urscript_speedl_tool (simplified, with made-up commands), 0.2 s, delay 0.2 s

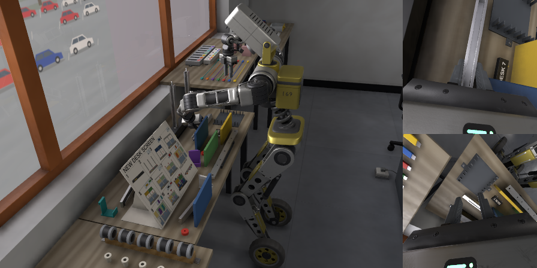R 128 775 2062, 1 100 0, 58 0 -81, 34. L -54 1025 1866, 38 79 48, 92 -25 -31, 26. Base. Camera 1055, -2 50 87, 100 4 0

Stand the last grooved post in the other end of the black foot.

right: speedl(in_tool([0.000, 0.000, 0.000, 0.00, 0.00, 0.00]), a=5)
right: rq_move(176)
left: speedl(in_tool([0.043, 0.022, -0.062, 0.00, 0.00, 0.00]), a=5)
left: rq_move(255)
set_base([0.000, 0.000, 0.00])
